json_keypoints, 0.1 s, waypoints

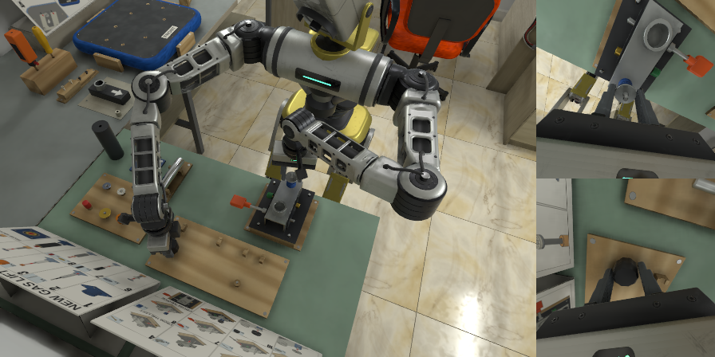R 553 -211 790, 0 0 -100, -86 -52 0, 43. L 257 15 892, 0 -1 -100, 33 -94 1, 35. Base. Camera 766 188 1665, -51 -25 -83, -45 89 1
{"right": {"points": [553.0, -211.2, 909.6, 579.9, -194.9, 789.6, 526.2, -227.2, 789.6]}, "left": {"points": [257.7, 15.6, 1012.1, 266.3, -11.2, 892.3, 248.0, 40.5, 891.9]}, "base": [0.0, 0.0, 0.000]}

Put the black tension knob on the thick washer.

{"right": {"points": [553.0, -211.4, 909.8, 574.6, -198.3, 789.8, 531.8, -224.1, 789.7]}, "left": {"points": [257.3, 14.6, 1010.8, 260.5, 5.3, 890.8, 253.7, 24.3, 890.8]}, "base": [0.0, 0.2, 0.001]}
